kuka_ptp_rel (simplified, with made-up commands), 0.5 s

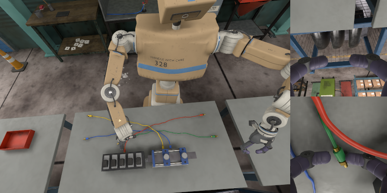R joints 72 13 -110 45 -68 -13 117, 465 -322 4, 5 -30 -95, 98 18 0, 19, tips 0 -19 129, 0 17 130. L joints 101 51 -97 94 -73 -13 47, 520 382 257, 44 5 -90, -11 99 0, 29, tips 0 23 130, 0 -22 131. Torso joints 521. Base. Camera 638 -77 963, -50 -9 -86, -8 100 -6

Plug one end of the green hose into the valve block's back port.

R: PTP_REL {A1 -0.38, A2 2.02, A3 -1.73, A4 9.92, A5 -1.54, A6 -8.12, A7 4.24}
R: GRIP(21.1)
L: GRIP(28.7)
